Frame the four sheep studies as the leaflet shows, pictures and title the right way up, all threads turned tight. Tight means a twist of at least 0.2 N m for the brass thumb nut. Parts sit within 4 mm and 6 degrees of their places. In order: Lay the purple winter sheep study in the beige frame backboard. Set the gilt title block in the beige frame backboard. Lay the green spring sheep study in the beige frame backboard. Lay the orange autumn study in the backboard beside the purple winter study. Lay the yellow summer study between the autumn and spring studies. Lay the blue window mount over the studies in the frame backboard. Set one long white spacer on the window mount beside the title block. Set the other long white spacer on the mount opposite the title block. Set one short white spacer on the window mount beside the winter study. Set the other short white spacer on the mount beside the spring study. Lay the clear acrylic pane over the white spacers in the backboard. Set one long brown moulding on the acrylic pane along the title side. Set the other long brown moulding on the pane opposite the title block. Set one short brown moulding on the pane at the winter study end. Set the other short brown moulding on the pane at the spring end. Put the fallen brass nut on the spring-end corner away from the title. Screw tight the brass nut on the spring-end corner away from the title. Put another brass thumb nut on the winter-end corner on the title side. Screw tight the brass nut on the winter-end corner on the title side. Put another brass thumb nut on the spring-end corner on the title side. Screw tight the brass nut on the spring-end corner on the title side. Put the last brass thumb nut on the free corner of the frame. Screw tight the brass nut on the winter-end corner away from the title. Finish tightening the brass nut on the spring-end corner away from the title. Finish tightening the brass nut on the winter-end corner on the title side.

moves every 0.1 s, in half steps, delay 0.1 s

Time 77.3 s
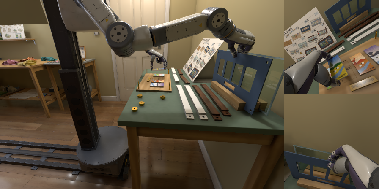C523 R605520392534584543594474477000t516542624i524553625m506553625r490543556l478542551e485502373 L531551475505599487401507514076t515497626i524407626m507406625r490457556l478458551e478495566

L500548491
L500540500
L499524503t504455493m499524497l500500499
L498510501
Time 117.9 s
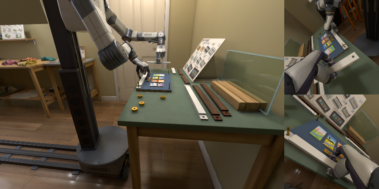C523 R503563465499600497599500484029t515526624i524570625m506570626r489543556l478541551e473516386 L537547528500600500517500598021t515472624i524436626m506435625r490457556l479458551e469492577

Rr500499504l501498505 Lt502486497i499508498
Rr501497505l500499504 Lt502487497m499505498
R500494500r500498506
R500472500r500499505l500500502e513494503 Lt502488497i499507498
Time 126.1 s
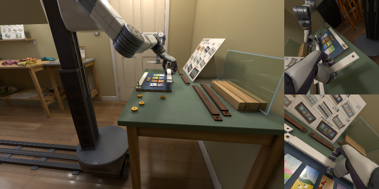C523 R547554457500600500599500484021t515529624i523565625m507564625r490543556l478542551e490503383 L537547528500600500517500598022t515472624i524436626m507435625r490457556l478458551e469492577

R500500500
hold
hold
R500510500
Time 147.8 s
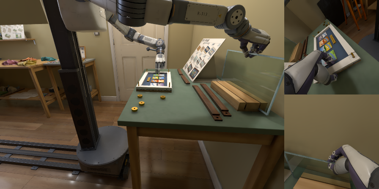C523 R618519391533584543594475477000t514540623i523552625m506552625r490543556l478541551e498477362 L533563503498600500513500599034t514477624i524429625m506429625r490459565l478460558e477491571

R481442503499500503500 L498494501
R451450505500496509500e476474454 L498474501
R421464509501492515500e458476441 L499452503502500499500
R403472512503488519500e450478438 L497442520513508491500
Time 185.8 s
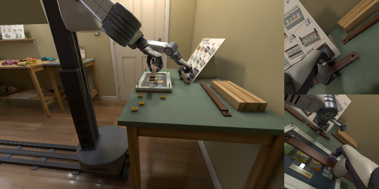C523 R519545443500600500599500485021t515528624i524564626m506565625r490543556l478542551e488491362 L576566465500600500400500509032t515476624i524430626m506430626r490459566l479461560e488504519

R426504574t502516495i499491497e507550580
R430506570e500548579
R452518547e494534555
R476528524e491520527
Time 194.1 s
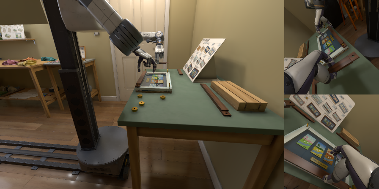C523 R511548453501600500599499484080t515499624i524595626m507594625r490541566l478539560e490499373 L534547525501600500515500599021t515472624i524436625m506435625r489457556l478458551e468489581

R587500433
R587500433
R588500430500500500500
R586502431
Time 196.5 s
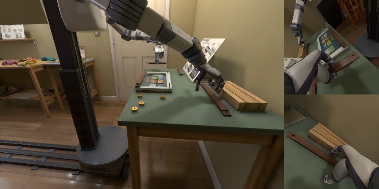C523 R583562396500600500599500484080t515499624i524595626m507594625r490541566l478539560e493481359 L534547525501600500515500599021t515472624i524436625m506435625r489457556l478458551e468489581

R500522500
R500512500
hold
hold
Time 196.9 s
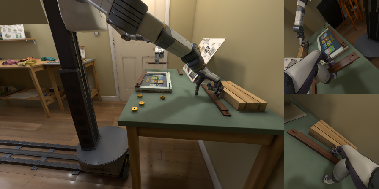C523 R583566396500600500599500484080t515499624i524595626m507594625r490541566l478539560e493483361 L534547525501600500515500599021t515472624i524436625m506435625r489457556l478458551e468489581

Rt500507500i500495500m500494500
Rt500513500i500489500m500488500
Rt500513500i500489500m500488500
Rt500512500i500489500m500503500
Rt500511500i500489500
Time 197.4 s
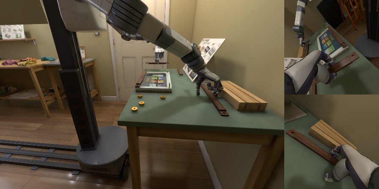C523 R583566396500600500599500484060t515510624i524585626m507584625r490541566l478539560e493483361 L534547525501600500515500599021t515472624i524436625m506435625r489457556l478458551e468489581

Rt500510500i500488500 Lt503483495i499508498m499508497
Rt500509500i500487500
Rt500509500i500488499
Rt500508500i500493499
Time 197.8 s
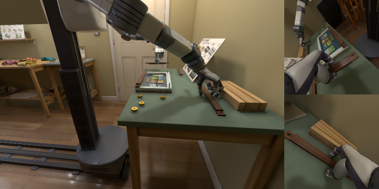C523 R583566396500600500599500484045t515522624i524572626m507592625r490541566l478539560e493483361 L534547525501600500515500599021t515472624i524435626m506436625r489457556l478458551e468489581

Rt500501499i499497499m500497500
Rt502515495i498491497m499488499r500500498l501500498
Rt504530487i497483494m499480497r500500497
Rt505539481i497478491m499477495l501500497
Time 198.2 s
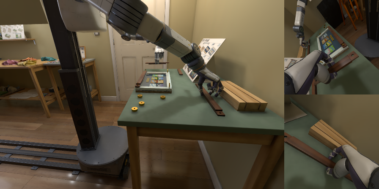C523 R583566396500600500599500484034t515528624i524565625m506588625r490541566l478539559e493483361 L534547525501600500515500599021t516472624i524435626m506436625r489457556l478458551e468489581

Rt505534484i497476491m500485497r500500497
R498496501t506533484i496468488m500490498r500500497l501500497 Lt501484495m500507497
R498474501t507533484i495467488m500489498e503482489
R500446500t509535483m499488497r500500497l500500498
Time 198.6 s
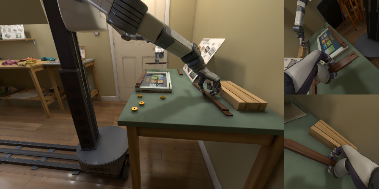C523 R583566396500600500599500484020t512535622i524567626m506572623r490540562l479539556e493483361 L534547525501600500515500599021t516472624i524435626m506436625r489457556l478458551e468489581

R500424500t510535483m500490497l500500498
R497418504t511532485i495475490m499492497r500501497l500500498
R485426523t511528488i495478492m499495498r500501497l500501498
R470438547t511524491i497480493m499497499
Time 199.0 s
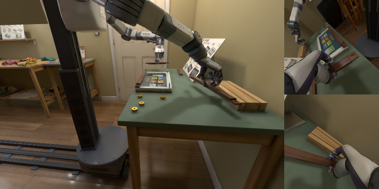C523 R582552396500600500599500484020t511533623i524565626m506571623r490540559l479539553e493476355 L534547525501600500515500599021t515471624i524435626m506435625r489457556l478458551e468489581

R453466570t509522492i499480493m500499499r500501498l500501499e504490498
R443488586t507521493i498480493m500501500l500501499
R440502594t506519494i496481494r500501499
R439504595i496479493r500501499l500501499
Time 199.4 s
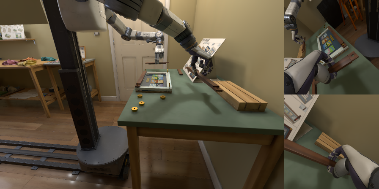C523 R573543410500600500599500484021t514532623i525566627m506571623r490542557l478541552e493475355 L534547525501600500515500599021t515471624i524435626m506435625r489457556l478458551e468489581

R439504595
R438502593500498500500e518524538
R438502593t507520493e518524544
R438502593e519526551
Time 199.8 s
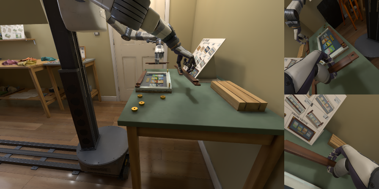C523 R560544430501600500599499484022t514532624i526565627m505572623r490542556l478542551e496480362 L534547525501600500515500599021t515471624i524435626m506435625r489457556l478458551e468489581

R440504592e519530558
R443508586e515530560
R462518558 Lt500483495
R480528531
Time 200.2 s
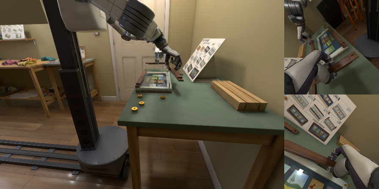C523 R548545450501600500599499485022t514532624i526565627m505572623r490542556l478542551e500487373 L534547525501600500515500599021t515471624i524435626m506435625r489457556l478458551e468489581

R493524508
R498510501t507521493i495479492
R500502500
hold
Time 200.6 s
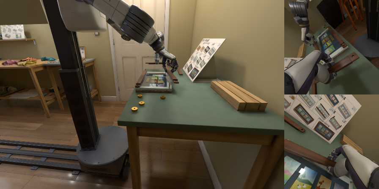C523 R545549454500600500599500485022t514532624i526565627m505572623r490542556l478542551e499490377 L534547525501600500515500599021t514471624i524435626m506435625r489457556l478458551e468489581

hold
hold
R498500501504508500500
R496502502506516499500
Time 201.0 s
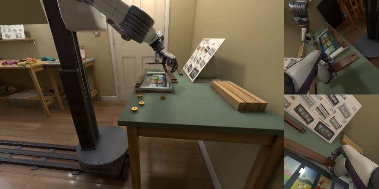C523 R545550454500600500599500485022t514532624i525565627m505572623r490542556l478542551e499490377 L534547525501600500515500599021t514471624i524435626m506435625r489457556l478458551e468489581

R496504502506516499500
R496502502506514499500
R498502501504510500500
hold
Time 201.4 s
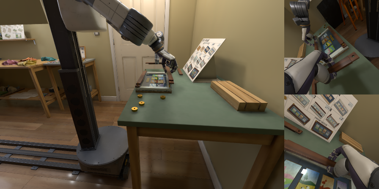C523 R544550454501600505597500474022t515532624i525565627m505572623r490542556l478542551e498492378 L534547525501600500515500599021t514471624i524435626m506435625r489457556l478458551e468489581

R500500500t508520493i496478492
hold
hold
R500502500504500498500 Lt502484495m500508497
R501504497508498498500
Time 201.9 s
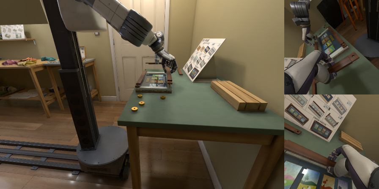C523 R544550454501600505596500472022t515531624i524565627m505572623r490542556l478542551e498492378 L534547525501600500515500599021t514471624i524435626m506435625r489457556l478458551e468489581

hold
hold
Rt507521493m500499500
hold
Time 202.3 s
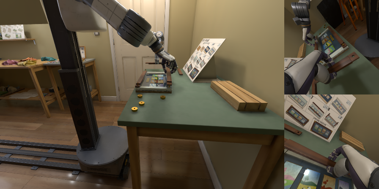C523 R544551454502600509596501473022t515531624i524565627m505571623r490542556l478542551e497493376 L534547525501600500515500599021t514471624i524435626m506435625r489457556l478458551e468489581

hold
R500500500500496500500
R498500501500494500500
Rt507520493
hold
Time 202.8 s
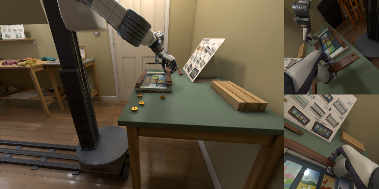C523 R544551454502600509597501476022t515531624i524565627m505571623r490542556l478542551e497492376 L534547525501600500515500599021t514471624i524435626m506435625r489457556l478458551e468489581

hold
R501500502500498500500t507519494m501501500
hold
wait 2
R500498500502498499500
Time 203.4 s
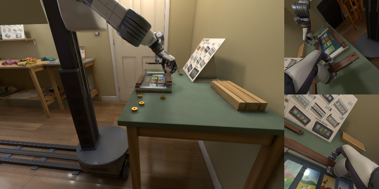C523 R544551454501600509597501477023t515531624i524565627m506572623r490542556l478542551e496492376 L534547525501600500515500599021t514471624i524435626m506435625r489457556l478458551e468489581

R503500501502496499500t507520493m500499500
hold
hold
Lt503484495
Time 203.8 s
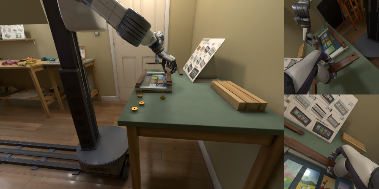C523 R544551454502600509598500478022t516531624i524565627m506571623r490542556l478542551e496492375 L534547525501600500515500599021t514471624i524435626m506435625r489457556l478458551e468489581

hold
hold
R500498500500498500500t505519494m500501500
R500498500500494500500
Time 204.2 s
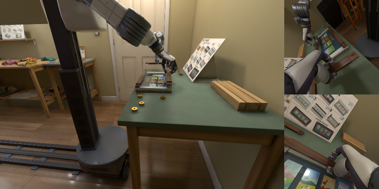C523 R544551454502600509598500478022t516531624i524565627m506571623r490542556l478542551e496492375 L534547525501600500515500599021t515471624i524435626m506435625r489457556l478458551e468489581

hold
hold
R500498500t505520493
R500498500500498500500
R500502500
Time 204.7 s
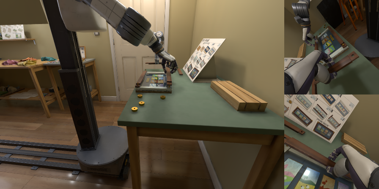C523 R544551454501600509598500481023t516530624i524565627m506572623r490542556l478542551e496492374 L534547525501600500515500599021t515471624i524435626m506435625r489457556l478458551e468489581

R500508500
R498514501t504521493m500499500e501500502
R498516501
R500512500
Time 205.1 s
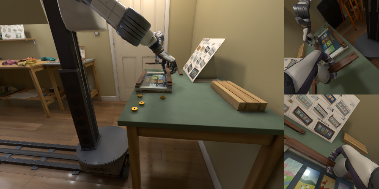C523 R544553454501600509598501482023t516530624i524565627m506571623r490542556l478542551e496492374 L534547525501600500515500599021t515471624i524435626m506435625r489457556l478458551e468489581

hold
hold
Rt504519494m500501500
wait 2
R501510497497500499500 Lt501484495i499509497
